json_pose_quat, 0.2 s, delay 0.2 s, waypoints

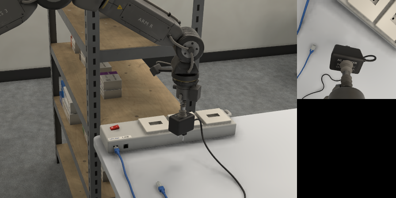R 665 -83 143, 0 0 -100, 66 75 0, 0. Camera 193 -1141 751, 30 85 -44, 95 -32 3
{"arm": {"position": [0.665, -0.083, 0.143], "rotation": [0.000, -0.355, -0.935, -0.001], "gripper": 0.000}}

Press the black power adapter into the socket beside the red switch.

{"arm": {"position": [0.659, -0.055, 0.175], "rotation": [-0.001, -0.596, -0.803, -0.001]}}
